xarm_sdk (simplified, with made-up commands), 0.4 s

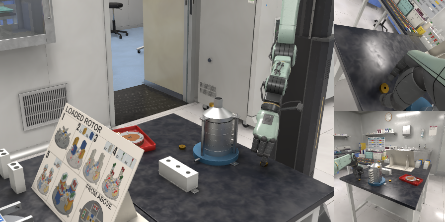R 612 210 34, 3 -8 -100, 94 35 0, 23, tips 19 27 149, 19 86 150, 8 52 90, -13 49 79. Base. Camera 1821 796 749, -70 -61 -38, -65 76 0
arm.set_servo_cartesian([611.9, 209.6, 33.6, 179.9, 5.0, 110.4])
arm.set_gripper_position(171)
arm.move_thumb(19.1, 26.7, 148.7)
arm.move_index(19.5, 85.9, 149.9)
arm.move_middle(8.3, 52.1, 89.9)
arm.move_ring(-13.3, 48.6, 79.2)
base.move(0.0, 0.0, 0.0)

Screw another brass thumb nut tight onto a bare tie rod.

arm.set_servo_cartesian([612.0, 209.1, 19.8, 180.0, 5.0, 110.4])
arm.set_gripper_position(169)
arm.move_thumb(19.2, 27.1, 148.7)
arm.move_index(19.1, 86.0, 149.8)
arm.move_middle(8.2, 52.0, 89.5)
arm.move_ring(-13.3, 48.4, 78.4)
base.move(0.2, 0.0, 0.0)
